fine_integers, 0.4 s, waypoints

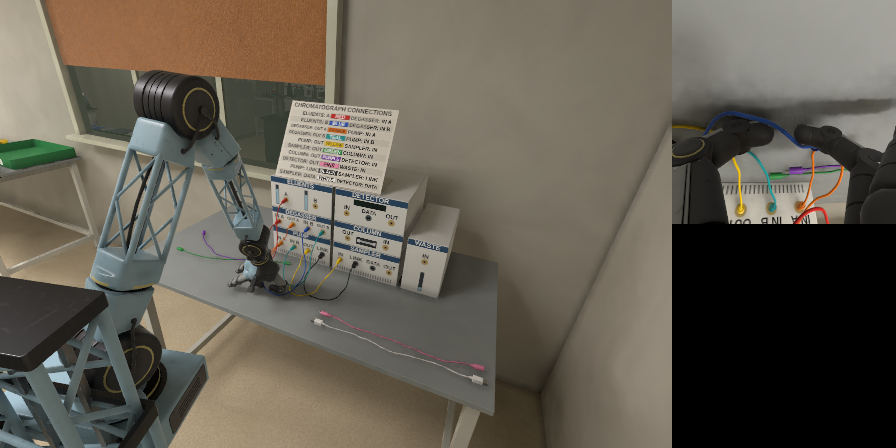R 591 -115 14, 37 5 -93, 8 99 9, 21, tips 0 -23 158, 30 125 157, 0 21 160, -30 124 157. Base. Camera -340 -492 774, 88 13 -45, 16 -99 4
59050,-11550,1388,1386,27574,1009,2056,0,-2297,15776,3034,12464,15703,0,2089,15988,-3034,12430,15680,0,0,0

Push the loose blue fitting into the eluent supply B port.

59567,-11292,2266,1330,27574,1008,1980,0,-2306,15818,3034,12500,15670,0,2037,15984,-3034,12422,15733,-18,1,2
